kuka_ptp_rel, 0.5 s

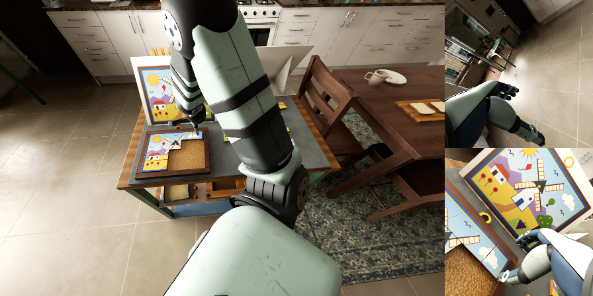R joints 147 2 -12 125 17 8 36, 465 -356 84, 1 0 -100, 68 -74 0, 62, tips 12 2 104, 20 76 105, 5 76 105, -8 33 55. L joints 170 63 37 112 75 -8 -42, 457 382 258, 0 0 -100, -99 -15 0, 81, tips 13 10 103, 18 -89 104, 3 -89 105, -11 -90 102. Torso joints 633. Base. Head -53 55. Camera 103 -52 575, 34 -46 -82, -80 -60 1

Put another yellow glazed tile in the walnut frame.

R: PTP_REL {A1 -0.39, A2 -0.20, A3 0.24, A4 -0.54, A5 0.14, A6 -0.41, A7 0.20}
R: GRIP(62.0)
L: PTP_REL {A1 -0.63, A2 -0.18, A3 -0.14, A4 -0.64, A5 -0.50, A6 0.04, A7 -0.35}
SET_base({forward -88.8, left -73.2, turn_left 2.31})
